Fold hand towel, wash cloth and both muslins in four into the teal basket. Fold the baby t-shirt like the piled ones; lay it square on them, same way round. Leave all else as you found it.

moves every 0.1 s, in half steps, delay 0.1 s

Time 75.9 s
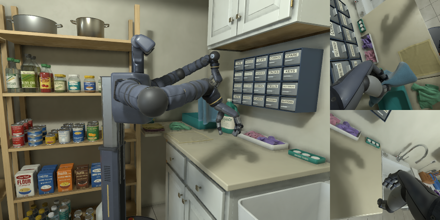C508 R571551451500600500599500488040t515519624i521574625m504575625r487575622l472577609e493513394 L586505598472580553448441561004t514470625i521450626m502451626r487453622l473451610e533479635

hold
hold
hold
hold
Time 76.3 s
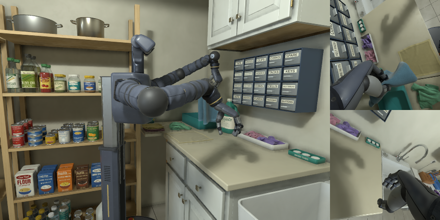C508 R571551451500600500599500488040t515519624i521574625m504575625r487575622l472577609e493513394 L586505598472580553448441561004t514470625i521450626m502451626r487453622l473451610e533479635

hold
hold
hold
hold
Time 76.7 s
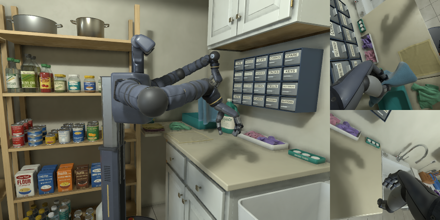C508 R571551451500600500599500488040t515519624i521574625m504575625r487575622l472577609e493513394 L586505598472580553448441561004t514470625i521450626m502451626r487453622l473451610e533479635

hold
hold
hold
hold
